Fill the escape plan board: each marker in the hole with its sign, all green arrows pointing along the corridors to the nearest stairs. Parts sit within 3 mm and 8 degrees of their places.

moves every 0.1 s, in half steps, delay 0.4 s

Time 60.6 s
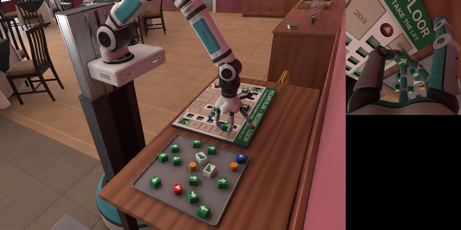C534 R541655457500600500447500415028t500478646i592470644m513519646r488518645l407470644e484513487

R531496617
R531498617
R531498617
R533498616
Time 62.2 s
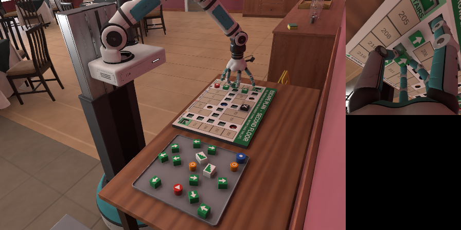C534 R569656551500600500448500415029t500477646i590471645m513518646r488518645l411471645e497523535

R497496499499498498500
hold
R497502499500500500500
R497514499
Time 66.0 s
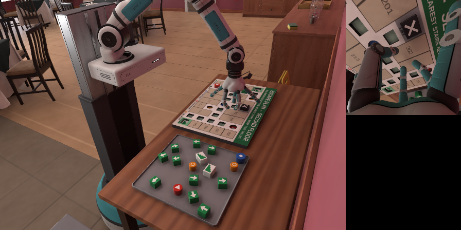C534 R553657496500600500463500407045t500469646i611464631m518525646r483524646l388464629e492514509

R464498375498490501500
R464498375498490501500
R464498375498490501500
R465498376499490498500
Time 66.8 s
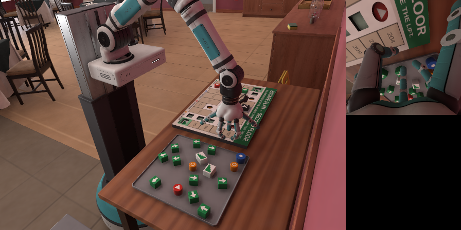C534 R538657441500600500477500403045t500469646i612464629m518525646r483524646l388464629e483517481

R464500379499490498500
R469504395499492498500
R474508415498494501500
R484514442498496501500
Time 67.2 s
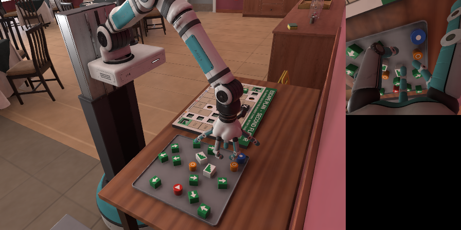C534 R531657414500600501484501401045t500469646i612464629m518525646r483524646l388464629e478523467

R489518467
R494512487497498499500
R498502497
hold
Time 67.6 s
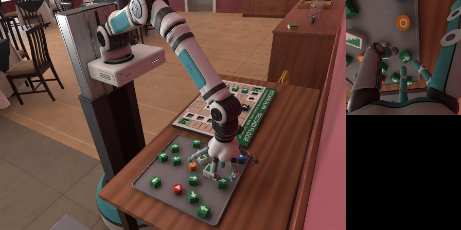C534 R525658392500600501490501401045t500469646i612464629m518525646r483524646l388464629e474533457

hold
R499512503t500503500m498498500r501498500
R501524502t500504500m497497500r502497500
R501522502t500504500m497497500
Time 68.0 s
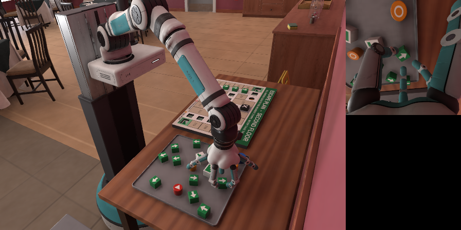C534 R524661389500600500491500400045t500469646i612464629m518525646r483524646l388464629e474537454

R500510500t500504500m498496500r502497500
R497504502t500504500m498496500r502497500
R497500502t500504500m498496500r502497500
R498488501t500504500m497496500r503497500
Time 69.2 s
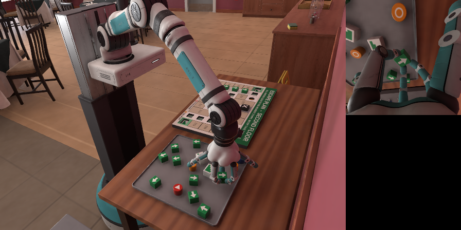C534 R524657389500600499491499400030t500477646i609465633m513519646r487519646l390464631e474535455

R507492519500496500500t500512494i494502504m495491495r505492495l506502504
R516486537500492500500i495502503r505491495l507502504
R526486562500488500500i494502503m495490496l507502504
R536490583500482500500l507502504
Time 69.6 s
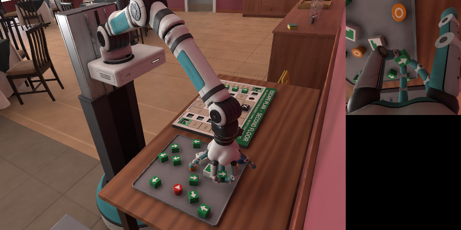C534 R525657389500600500491500400030t500477646i602467638m513519646r487519646l397467637e473534455

R545494601500478500500t500513494i495501502l506502503
R549498613500476500500i495501502r504491496l505502502
R549498615502476499500
R549496615502476499500
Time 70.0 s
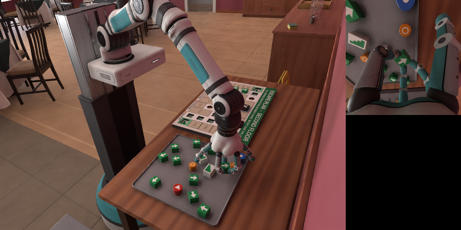C534 R528655397500600500496500400029t500477646i596469642m513518646r487518645l404469642e475530459

R549498615502476499500
R549498615500474500500
R550498614500474500500
R550498614502476499500
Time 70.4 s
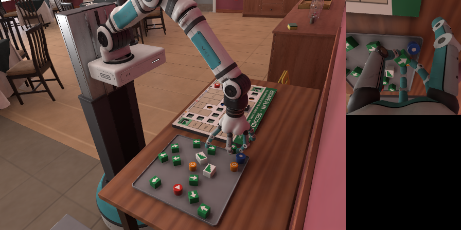C534 R540655423500600500516499401029t500477646i590471645m513518646r487518646l411471645e481524470

R549498615503476501500m496490495r503491496
R549498613502476499500
R549498613502476499500
R548498614502476499500
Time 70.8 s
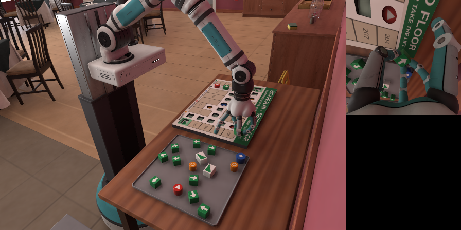C534 R552654449500600499534499406029t500477646i589471645m513518646r487518646l411471645e487520482

R549498615502474499500
R550498614500474500500
R550496614500476500500
R549498615502476499500
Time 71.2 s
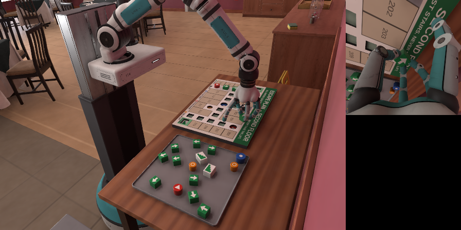C534 R563655473500600500551500414029t500477646i589471645m513518646r487518646l411471645e493520495

R549498613502476499500
R549498613502476499500
R550498614502476499500m497489495
R547498612502476499500
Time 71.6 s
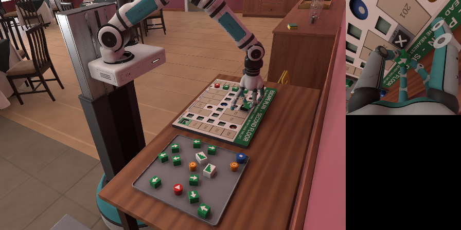C534 R574655499500600499566500425029t500477646i589471645m513518646r487518646l411471645e498523508

R540500597502478499500
R533504578502482499500
R522510552500488500500
R511512530
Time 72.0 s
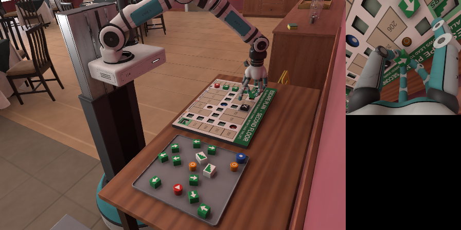C534 R586655524500600500579500438029t500477646i589471645m513518646r487518646l411471645e503530520

R503506512502498499500
hold
hold
hold
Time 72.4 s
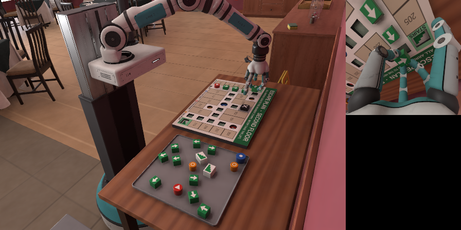C534 R593657539499600500585501448029t500477646i589471645m513518646r487518646l411471645e506539528

hold
Rt500513493m497489495r502491496
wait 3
R497510499
R497522499499502498500
R497522499
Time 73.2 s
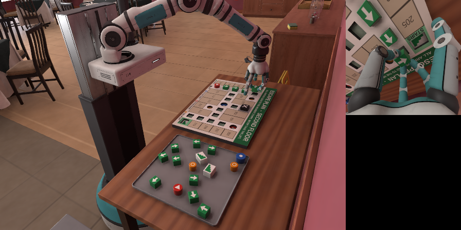C534 R593657539500600501586501448029t500477646i589471645m513518646r487518646l411471645e507541529

R497516499
R497514499
R497514499
R497508499
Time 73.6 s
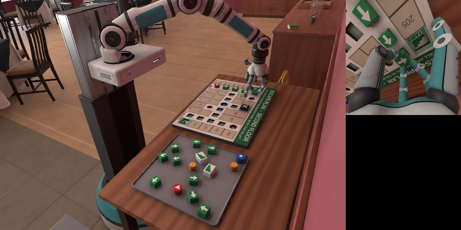C534 R593661539500600500585500447029t500477646i589471645m513518646r487518646l411471645e507542529

hold
hold
R497498499t500510495m498492496r501493497
Rt500503499m499497499r500498500
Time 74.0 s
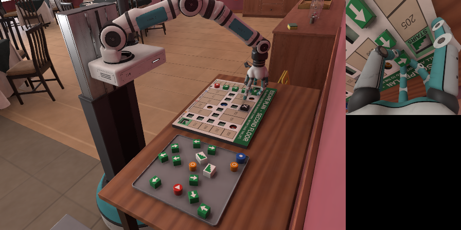C534 R593664539500600500585500447029t500477646i589471645m513518646r487518646l411471645e508545529

R497500499t500499500m500501500r500501500
Rm501501500
Rr499501500
R498496501t500499500m501501500
R498482501t500497500i502500499m503503500r497502500l498499499
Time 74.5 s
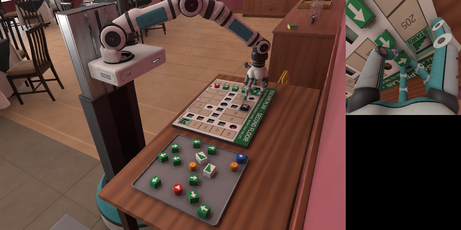C534 R593664539500600500585500447030t500476647i589471645m513518646r487519646l411471645e508545529

R496466498
R489462481i504499498l496499498
R483470461500502500500t500499500i511496494r499502500l489496494
R471480433500504500500i513496492l487496492
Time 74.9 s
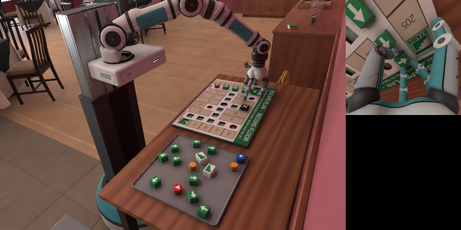C534 R593664539500600500585500447033t500475647i589471645m514520646r486520646l411471645e508545529

R461486412500506500500i515495490m500501500l485495490
R454492392500506500500i512496491l487496491
R449496384500506500500i509497493l491497493
R447498380500506500500l495498496
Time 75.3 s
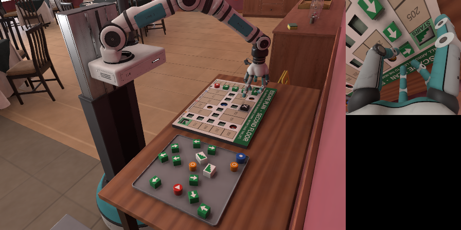C534 R591658534500600500585500447039t500472647i597469641m517522646r484522646l404469641e506539527

R448496379498508501500
R448498379498508501500
R447498380500506500500
R447496380500506500500
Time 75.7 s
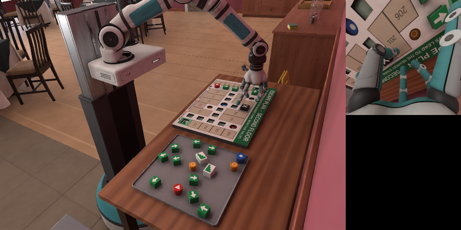C534 R581657510501600501582500443040t500472647i611464631m517523646r483523646l389464631e503530516

R447498378498508501500
R448498379498508501500
R448498379498506501500
R448496379498506501500
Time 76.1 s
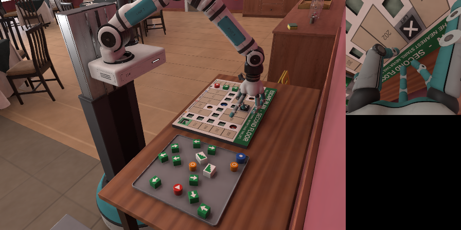C534 R570657484501600501579500439040t500472647i613464629m517523646r483523646l387463629e498524503

R448498379500508500500
R448498379500508500500
R447498380498506501500
R447498380498506501500
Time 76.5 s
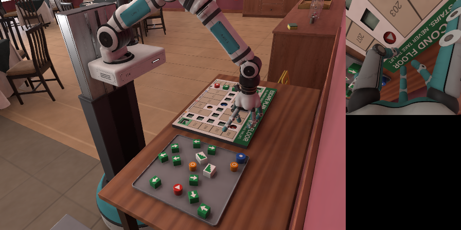C534 R559657458500600500576500435040t500472647i612464629m517523646r483523646l387463629e493523490

R448500382500506500500
R454502397500506500500
R464508417497506499500
R476514445
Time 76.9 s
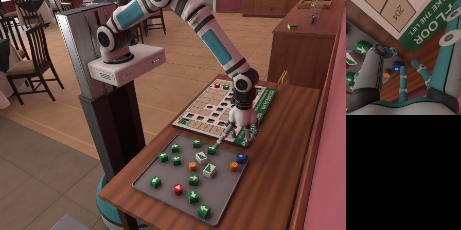C534 R548657432500600501572500431040t500472647i612464629m517523646r483523646l387463629e487525477

R484518470
R493512488
hold
hold
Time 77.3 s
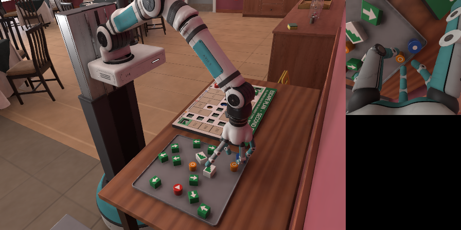C534 R539658411500600500569500428040t500472647i612464629m517523646r483523646l387463629e482530466

hold
hold
hold
hold
R498498501
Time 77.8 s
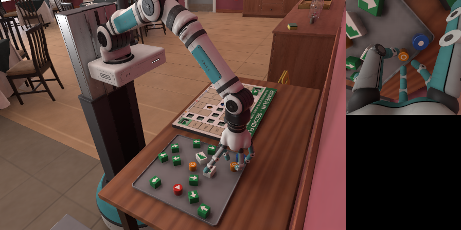C534 R538661408500600500569500428040t500472647i612464629m517523646r483523646l387463629e481533463

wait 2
R498512501t500503500m498498500r501498500
R498524501t500505500m498496500r502497500
R500522500t500505500m498496500
R500512500t500505500m497496500r502497500
R498504501t500505500m497496500r502497500
R498498501t500505500m497496500r502497500
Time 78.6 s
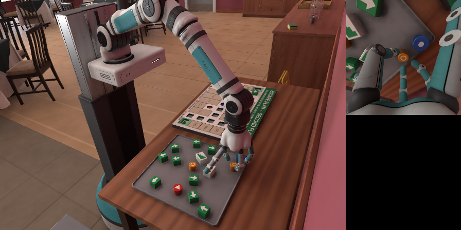C534 R538662408500600500569500428039t500473647i612464629m516523646r484522646l387463629e482533463

R497488499t500505500m497496500r502497500
R497474499t500500499m500500499r503497501
R497460499t500503498m498497498r501498499
R498454501t500507496i497501502m496495497r503496497l502501502
